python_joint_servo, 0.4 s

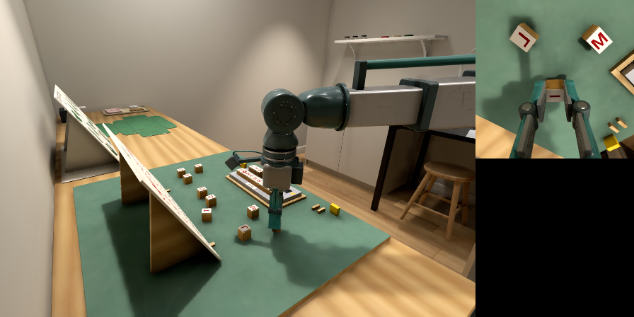R joints 35 87 96 100 0 -87 12, 589 -372 52, 0 0 -100, -73 -69 0, 21. Torso joints 641. Base. Camera 899 -44 370, -51 -77 -38, -83 55 -1
arm.servo_j([0.605, 1.523, 0.096, 0.100, 0.002, -1.526, 0.209])
arm.gripper.move(0.021)
torso.move(0.641)
base.move(0.000, 0.000, 0.000)

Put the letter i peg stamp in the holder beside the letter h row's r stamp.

arm.servo_j([0.706, 1.573, 0.098, 0.102, 0.001, -1.577, -0.604])
arm.gripper.move(0.012)
